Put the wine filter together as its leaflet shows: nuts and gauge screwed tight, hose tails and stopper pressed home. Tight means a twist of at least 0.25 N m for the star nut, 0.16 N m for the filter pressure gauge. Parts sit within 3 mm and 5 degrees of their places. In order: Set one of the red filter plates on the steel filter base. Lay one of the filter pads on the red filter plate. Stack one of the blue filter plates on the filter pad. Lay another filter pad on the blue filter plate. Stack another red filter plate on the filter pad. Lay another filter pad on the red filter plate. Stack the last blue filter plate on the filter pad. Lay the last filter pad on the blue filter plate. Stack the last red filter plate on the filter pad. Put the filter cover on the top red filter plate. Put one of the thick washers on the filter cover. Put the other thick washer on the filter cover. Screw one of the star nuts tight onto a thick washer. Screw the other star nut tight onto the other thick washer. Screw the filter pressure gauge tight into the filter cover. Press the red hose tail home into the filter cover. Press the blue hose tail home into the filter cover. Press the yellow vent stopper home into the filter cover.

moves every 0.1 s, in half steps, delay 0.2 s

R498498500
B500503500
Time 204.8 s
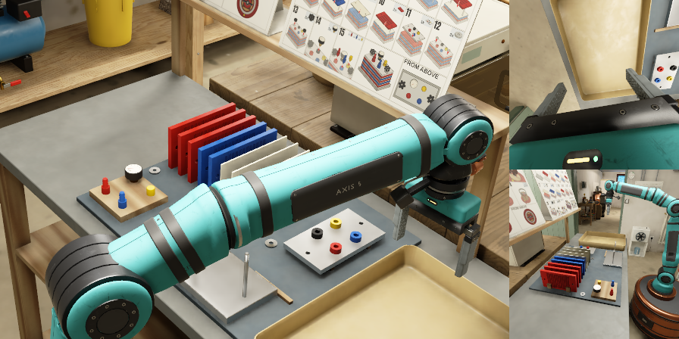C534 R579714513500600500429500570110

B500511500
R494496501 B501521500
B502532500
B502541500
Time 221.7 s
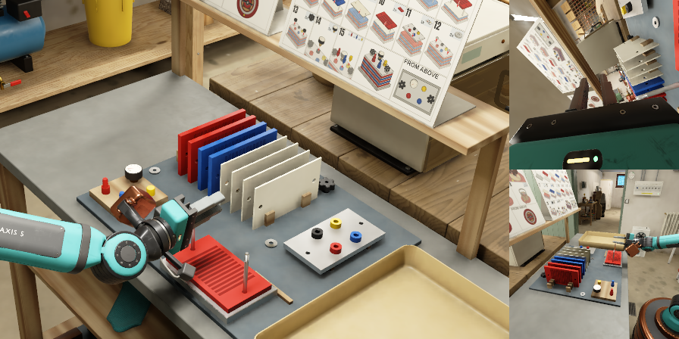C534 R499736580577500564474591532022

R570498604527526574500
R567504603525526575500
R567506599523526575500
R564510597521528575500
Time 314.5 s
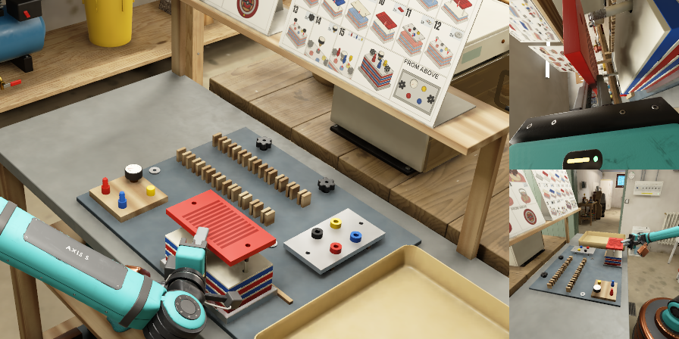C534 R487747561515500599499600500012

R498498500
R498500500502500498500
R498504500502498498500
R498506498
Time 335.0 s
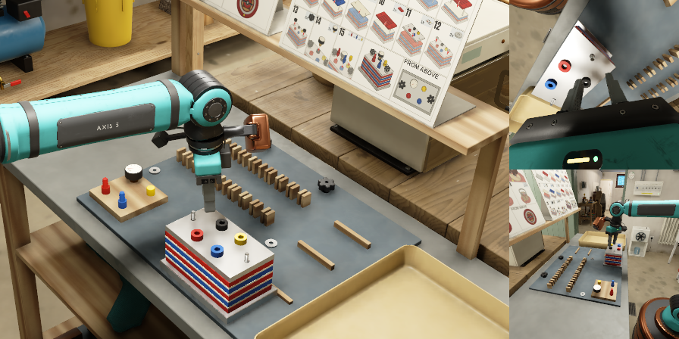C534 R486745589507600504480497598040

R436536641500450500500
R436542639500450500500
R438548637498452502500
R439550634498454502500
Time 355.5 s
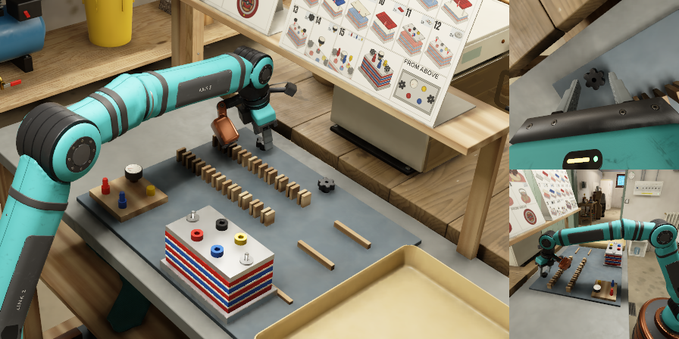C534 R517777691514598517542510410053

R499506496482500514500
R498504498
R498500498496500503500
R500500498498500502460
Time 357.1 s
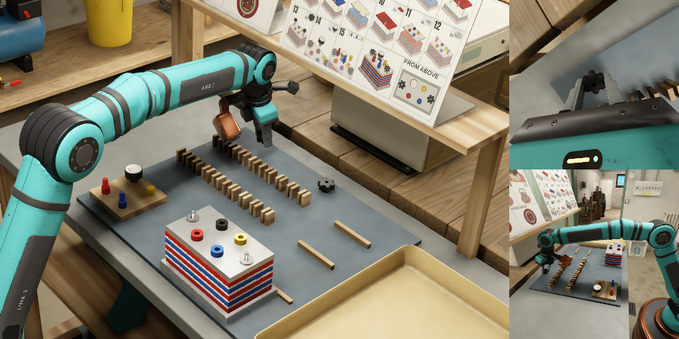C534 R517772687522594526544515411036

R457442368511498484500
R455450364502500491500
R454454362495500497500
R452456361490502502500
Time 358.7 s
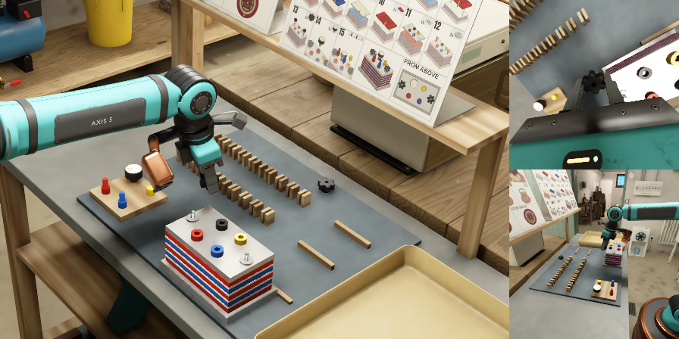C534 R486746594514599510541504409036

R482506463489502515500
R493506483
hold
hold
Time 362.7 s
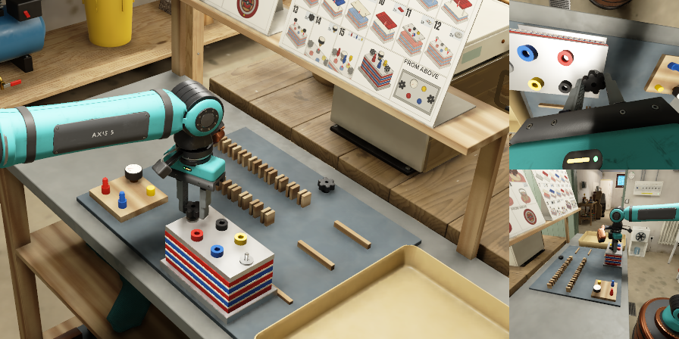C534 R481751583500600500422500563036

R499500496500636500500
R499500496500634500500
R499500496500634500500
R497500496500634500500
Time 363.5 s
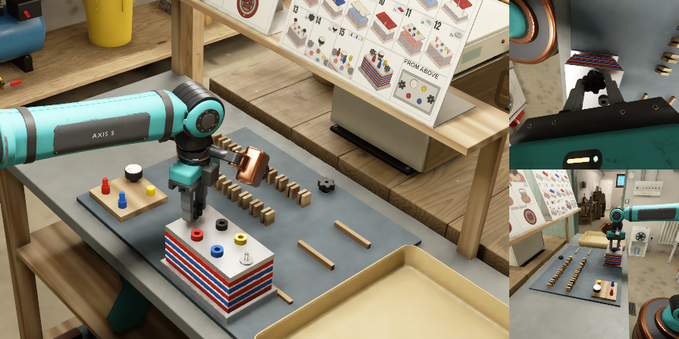C534 R481752582500600500570500571036

R497500496500634500500
R497500496500636500500
R496500499500636500500
R496500499500634500500
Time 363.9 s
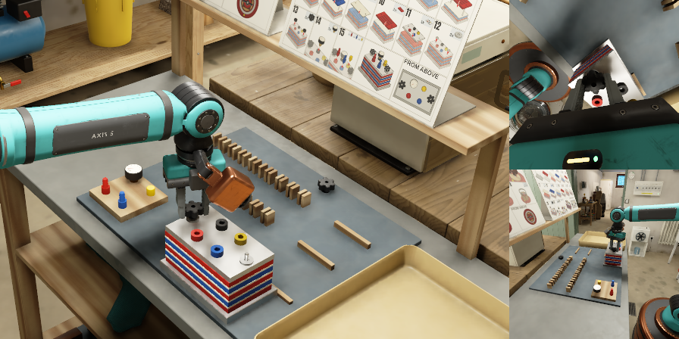C534 R481752582500600500600500500036

R496500499500626500500
R498500498500590500500
R498500498500542500512
R500500498500474500500
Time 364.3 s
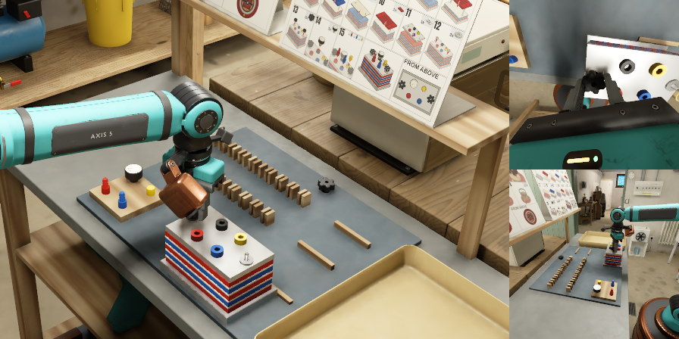C534 R481752582500600500579500439036

R500500498500416500500
R500498498500380500500
R498498500500366498500
R498498500500362498500
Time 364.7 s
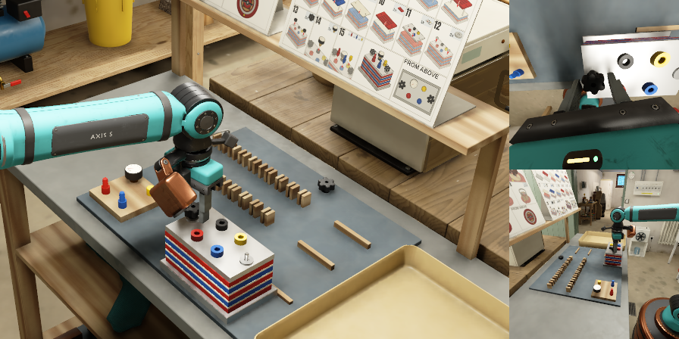C534 R481752582499600500588501453048

R498498500500360498500
R498498498500362500500
R498498498500362500500
R498498498500362500500
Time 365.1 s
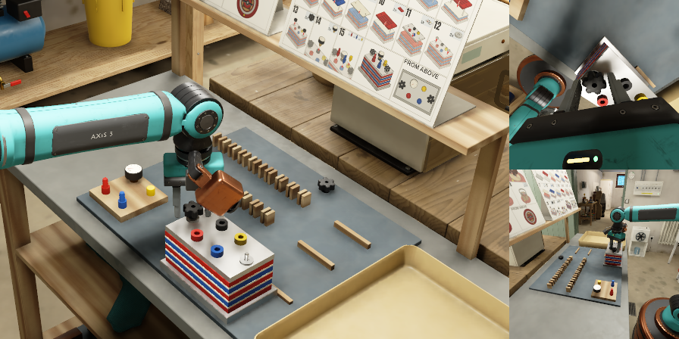C534 R481752582500600500595500531048

R500496500502362500500
R500496500502362500500
R500498500502362500500
R498498498502362500500
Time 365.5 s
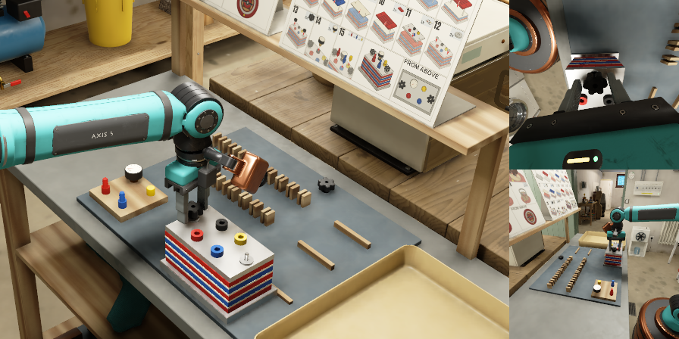C534 R481752582499600500533500594048

R498498498500362500500
R498498498500362500500
R498498500500362500500
R500498500502362500500
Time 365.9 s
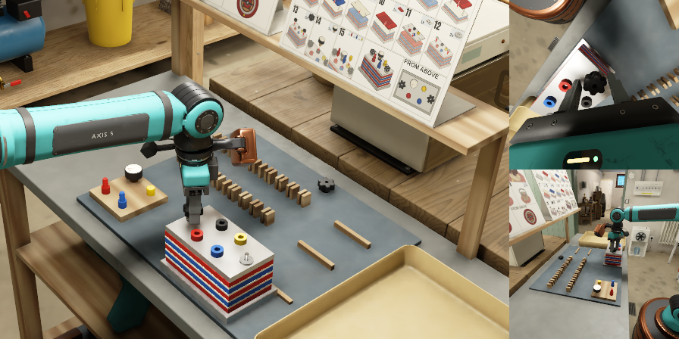C534 R481752582500600500464500593048

R500498500502362500500
R500498498500362500500
R498498498500362500500
R498498498500360502500
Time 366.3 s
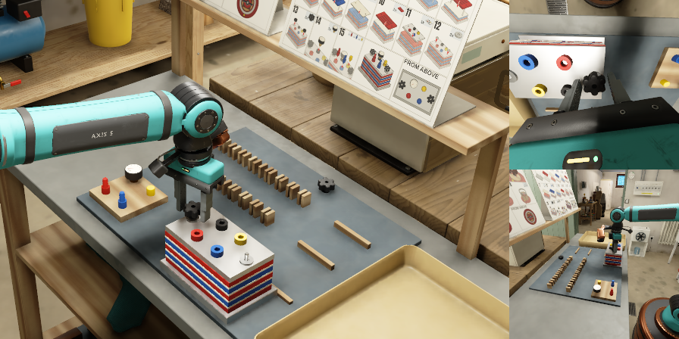C534 R481752583500600500407500538048

R498498500500362502500
R500498500500362500500
R500498500500362500500
R498498498500362500500
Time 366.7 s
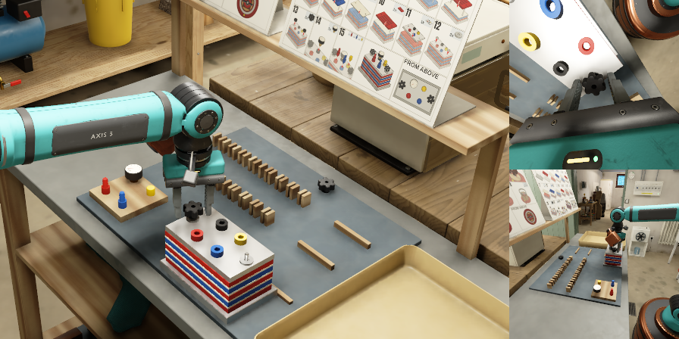C534 R481752583500600500409500458048

R498498498500368500500
R498498498500406500500
hold
hold
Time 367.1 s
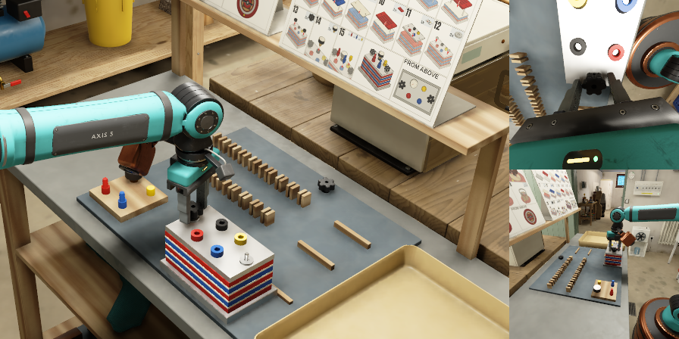C534 R481752583500600501466500406048

R500498500498496500500
hold
hold
R498498498500546500482
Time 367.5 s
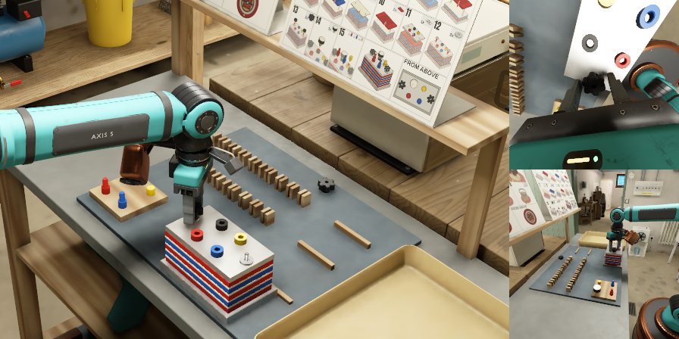C534 R481752583500600500479500402048

R498496498500592500500
R498498498500626500500
R498498500500634500500
R498498500500636498500
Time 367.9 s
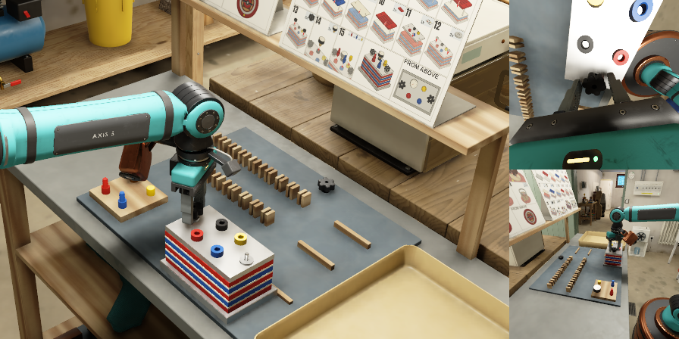C534 R481752583499600500450499414048

R498498498500638498500
R498498498502638498500
R500498500502638500500
R500498500502638498500
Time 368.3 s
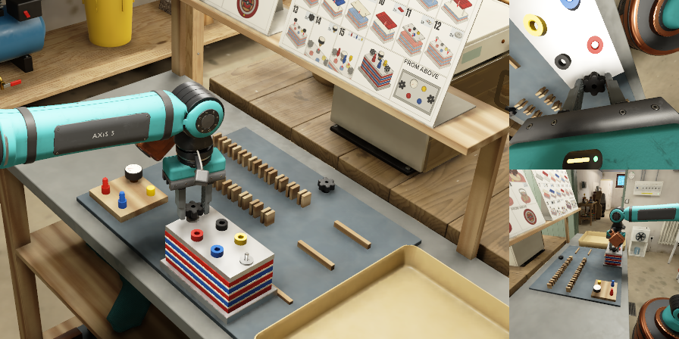C534 R481752583499600499403499476038

R500498500500638498500
R500498500500638498500
R500498500500638498500
R500498498500640498500
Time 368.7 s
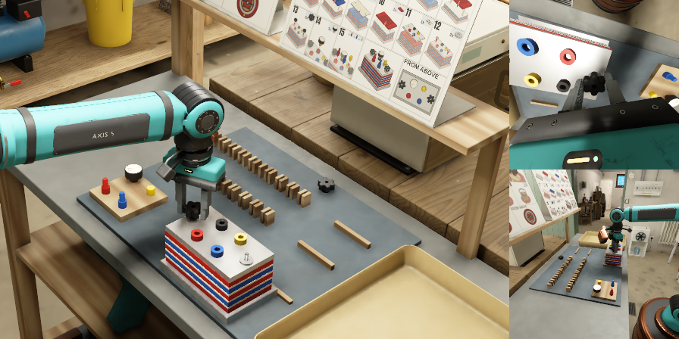C534 R481752583499600500416499554038

R500498498500640498500
R500498498500638498500
R500498498498638498500
R500498498498638498500
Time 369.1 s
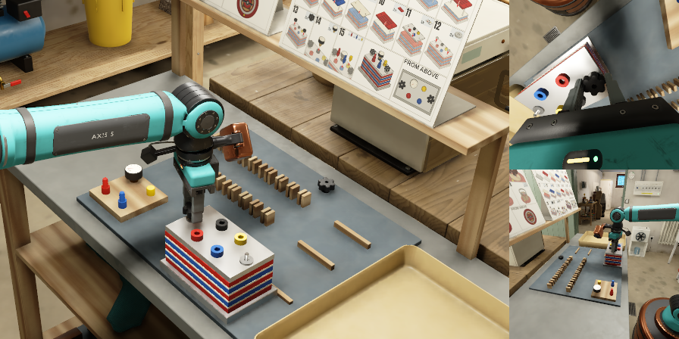C534 R481752583499600501482499598038

R500498498498638500500
R500498498498638500500
R500498498498638500500
R500498498498638500500
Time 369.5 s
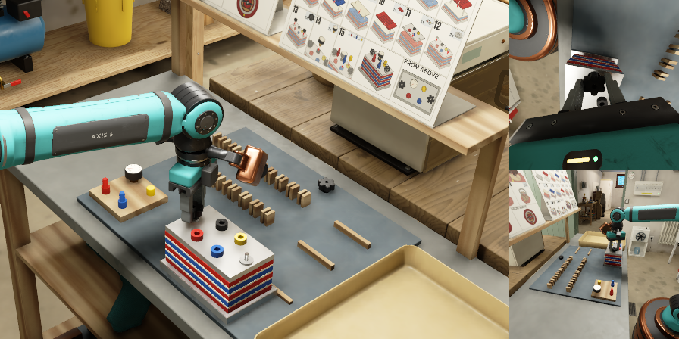C534 R481752583500600501567499575038

R500498498498640500500
R500498498498640500500
R500498498498638502500
R500498498498638502500
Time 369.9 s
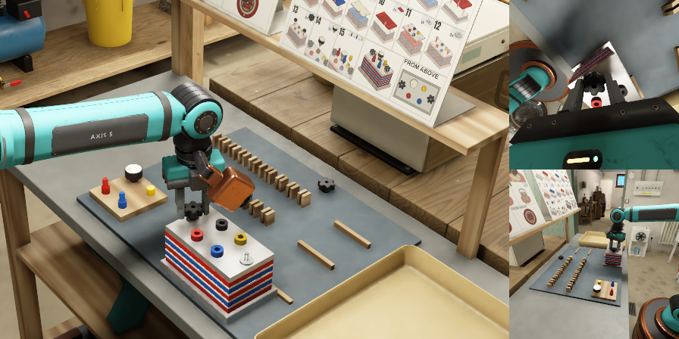C534 R481752583500600501599499513038

R500498498500630502500
R500498498500594502500
R500498498500542502510
R500498498500472502500
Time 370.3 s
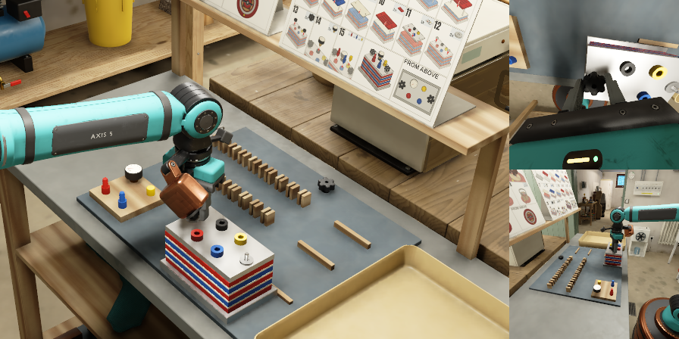C534 R481752583501600500579499439038

R498498498500416502500
R498498498500380500500
R498498498500366500500
R498498498500362500500
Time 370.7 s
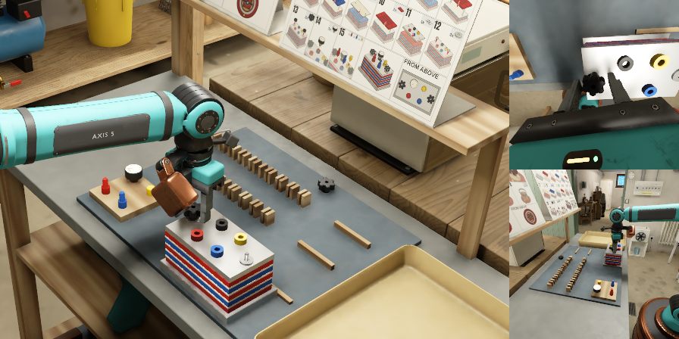C534 R481752583500600500588500453048

R498498498500362500500
R498498498500362500500
R498498498502362500500
R498498500502362500500
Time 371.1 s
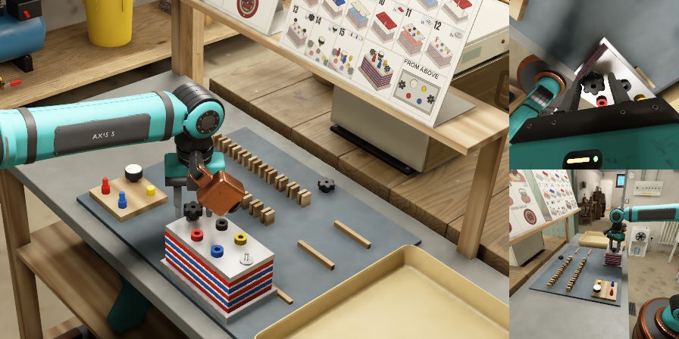C534 R481752583499600500591501541048

R498498500502362500500
R498498498502362498500
R498498498502362498500
R498496498500362500500
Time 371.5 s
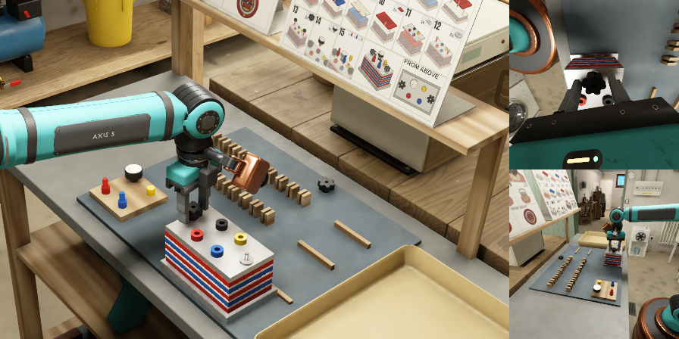C534 R481752583499600500533500594048

R498496498500362500500
R500498500500362500500
R500498498502362500500
R498498498502360500500
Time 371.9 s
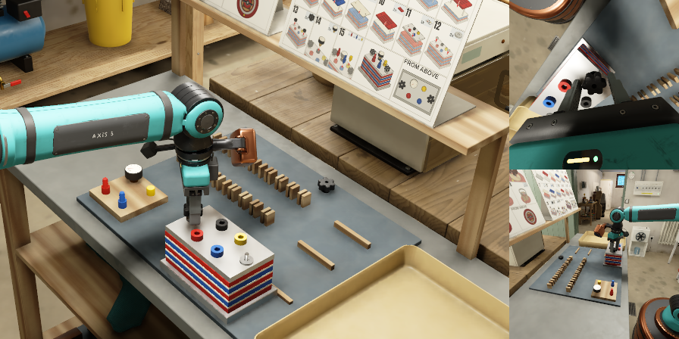C534 R481752583500600499464500593048

R498498498500360500500
R498498498500362500500
R498498500500362500500
R500498498500362502500
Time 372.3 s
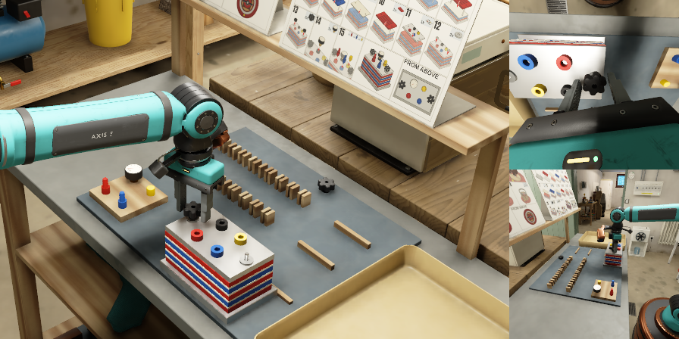C534 R481752583500600500404500527048

R498498498500362502500
R500498498500362500500
R498498500500362500500
R498498500500362500500
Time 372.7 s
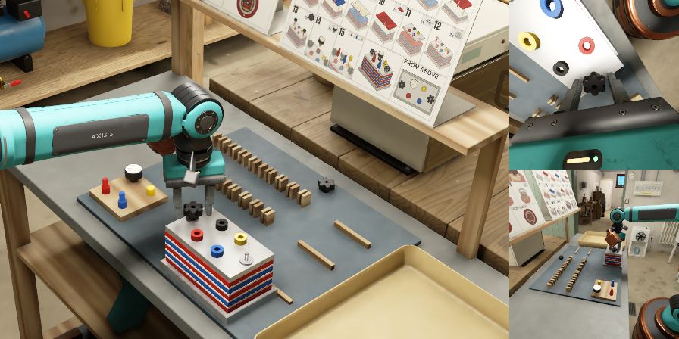C534 R481752583500600500414500449048

R498498500498370500500
R498498498498406500500
hold
R498498498500482500500
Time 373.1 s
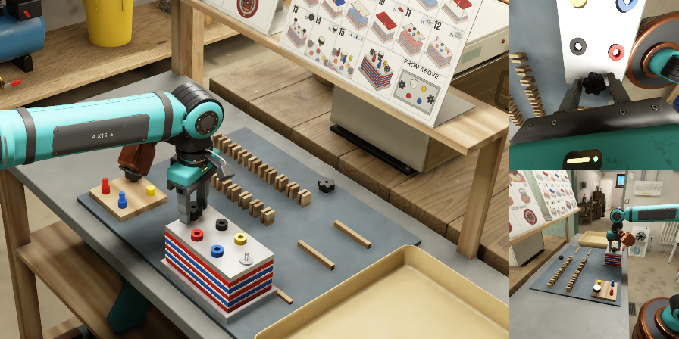C534 R481752583500600500465500406048

hold
hold
hold
R500498498500546500482
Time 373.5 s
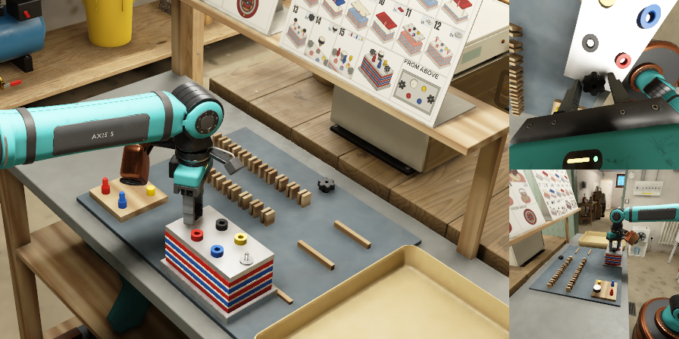C534 R481752583500600500479500402048

R500498498500592500500
R500498498500626500500
R498498498500636500500
R498498498500638500500
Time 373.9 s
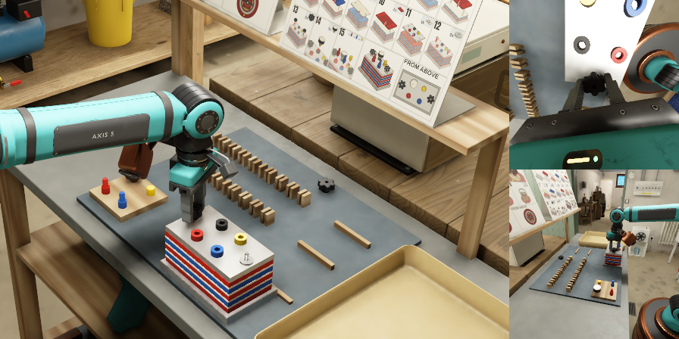C534 R481752583500600500442500419038

R498498500500638500500
R498498500500638500490
R500498500500638500500
R500498500500638500500
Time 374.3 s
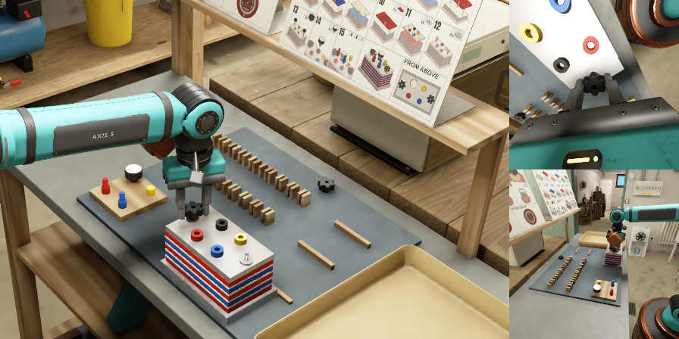C534 R481752583500600500401500486037

R500498498500638498500
R500498498500638498500
R500498498500638500500
R500498498500638500500
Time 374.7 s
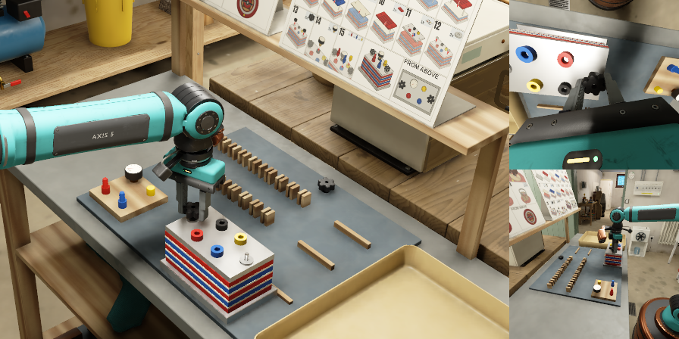C534 R481752583499600500422499562036

R500498498500640500500
R500498498498640500500
R500498498498638500500
R500498498500638500500
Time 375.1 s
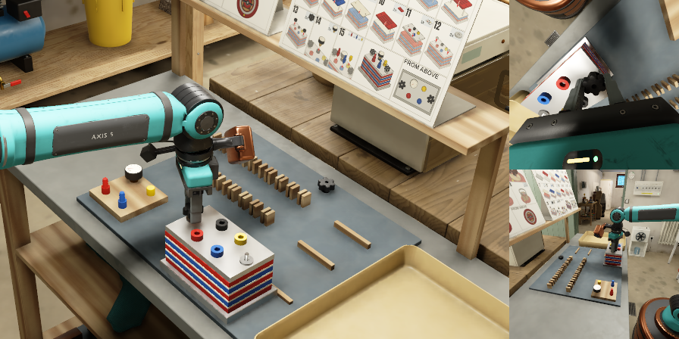C534 R481752583500600500492500600036

R500498498500638500500
R500498498498638500500
R500498498500638500500
R500498498500638500500
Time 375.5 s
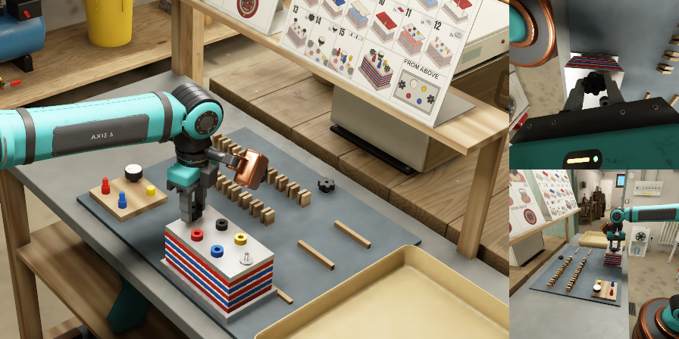C534 R481752583500600500567500575036

R500498498500638500500
R500498498500638500500
R500498498500640500500
R500498498500640500500
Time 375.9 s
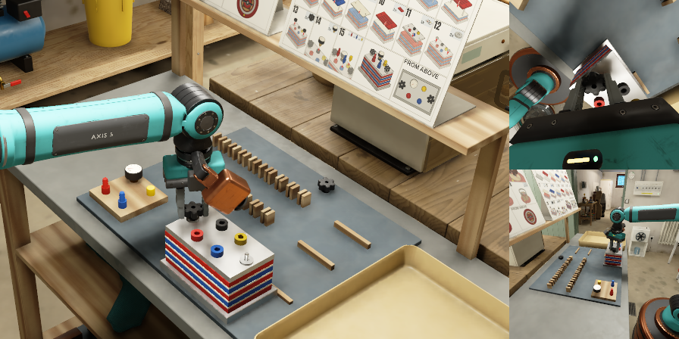C534 R481752583500600500600500503036

R500498498500632500500
R500498498500592500500
R500498498500542500512
R500498498500472500500
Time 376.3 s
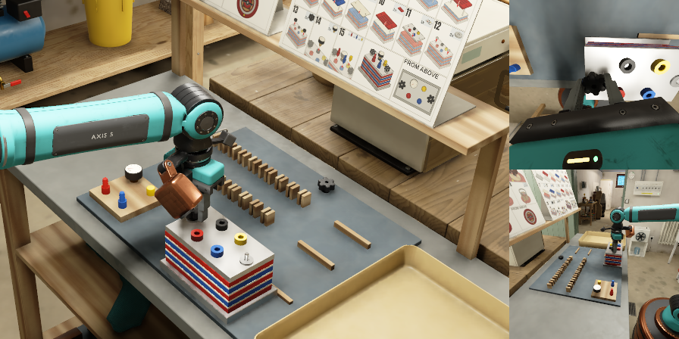C534 R481753583500600500575500434036

R500498498500416500500
R498498498500380500500
R498498498500366500500
R498498498500362500500
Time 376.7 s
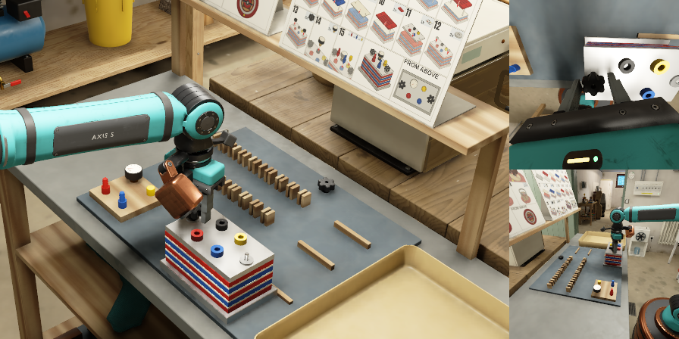C534 R481753583500600500596500471048

R498498498500362500500
R498498500500362498500
R498498500500362498500
R498498498502362498500
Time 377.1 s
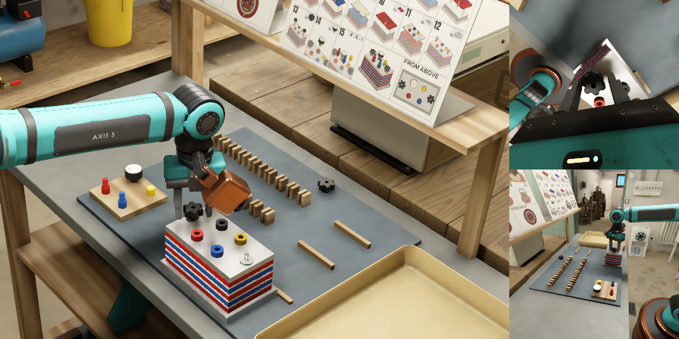C534 R481753583499600500591501541048

R498496498502362500500
R498496498500362500500
R498498498500360500500
R498498498500360500500
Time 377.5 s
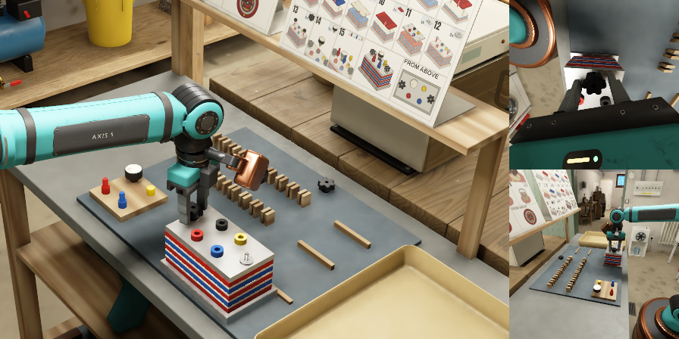C534 R481752583500600500524500597048

R498498498502362500500
R500498498502362500500
R500498500502362500500
R500498500500362500500
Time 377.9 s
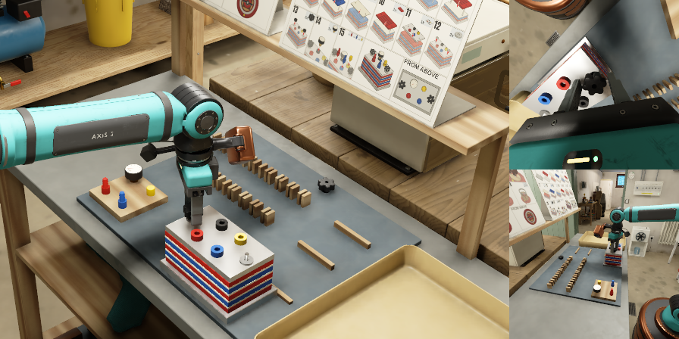C534 R481752583500600500454500589048

R498498500500362500500
R498498498500362500500
R498498498500362500500
R498498498500362502500
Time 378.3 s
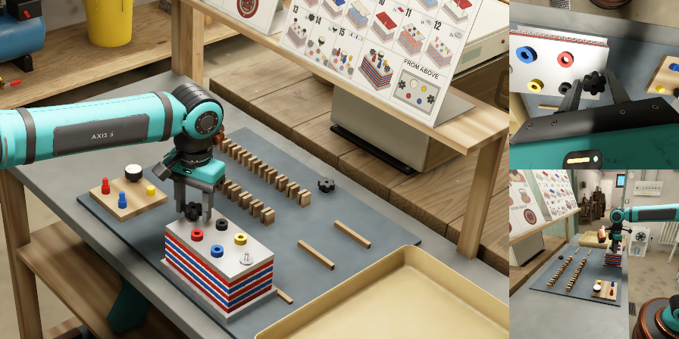C534 R481753583500600500404500528048

R498498498500362502500
R500498498500362500500
R500498498500362500500
R498498498500362500500
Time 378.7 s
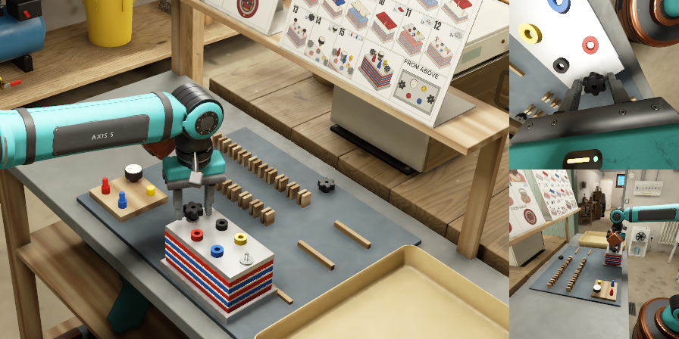C534 R481753583500600500419500441048

R498498500500368500500
R498498500500406500500
hold
hold
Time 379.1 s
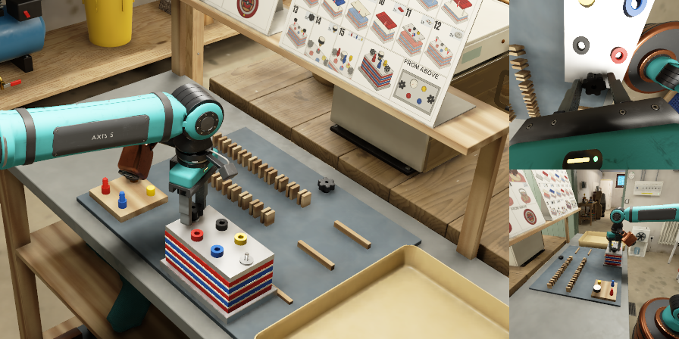C534 R481753583500600501471501404048

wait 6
R498498500
hold
hold
R498498498500544500482
R498498498500590500500
